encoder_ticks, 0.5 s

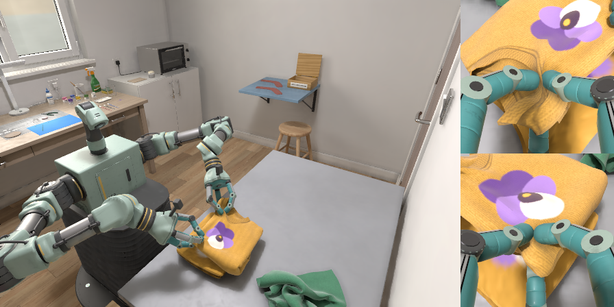R joints 105 44 -86 109 -121 60 -40, 604 -82 872, 64 53 -56, 33 -85 -42, 5, tips 0 -13 144, 8 1 142, -11 4 143. L joints 107 40 -89 109 -121 58 -35, 598 53 872, 63 -54 -56, -35 -84 42, 5, tips 0 12 144, 9 -1 142, -10 -3 142. Torso joints 52. Base. Camera 1004 -495 1483, -49 72 -50, 83 55 -2
3243,2543,1067,3287,675,2725,1596,5,0,-13,144,8,1,142,-11,4,143,3269,2506,1034,3290,667,2705,1645,5,0,12,144,9,-1,142,-10,-3,142,52,0,0,2048

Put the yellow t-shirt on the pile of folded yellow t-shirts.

3224,2570,1064,3373,610,2734,1667,10,0,7,132,-15,-8,126,14,-8,126,3252,2531,1030,3377,596,2719,1718,8,0,-5,133,-13,8,126,13,8,126,52,0,0,2048
